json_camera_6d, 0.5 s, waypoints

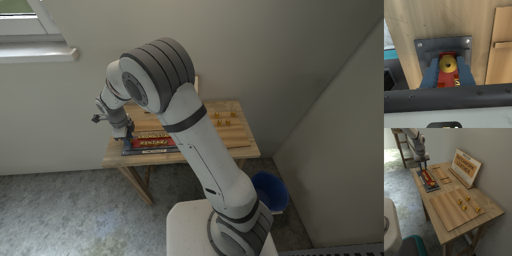R -290 56 713, 0 65 76, -9 -76 64, 29. Camera 1419, 0 -65 -76
{"arm": {"position": [-0.290, 0.056, 0.713], "rotation": [-0.996, 0.068, -0.062, -0.092, -0.761, 0.643], "gripper": 0.029}}

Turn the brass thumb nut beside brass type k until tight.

{"arm": {"position": [-0.290, 0.056, 0.713], "rotation": [-0.998, -0.049, 0.037, 0.061, -0.761, 0.646], "gripper": 0.044}}
